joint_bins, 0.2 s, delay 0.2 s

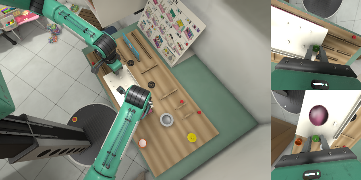R joints -4 22 -23 111 18 -98 90, 393 -220 949, 0 -1 -100, 88 48 0, 32. L joints 36 22 -79 100 39 -86 80, 412 32 949, 0 0 -100, -11 99 0, 23. Torso joints 940. Base. Camera 320 -348 1620, 16 32 -93, 81 -58 -6

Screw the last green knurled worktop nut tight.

118 107 149 128 110 120 184 44 146 128 106 128 139 139 50 43 128 128 128 128
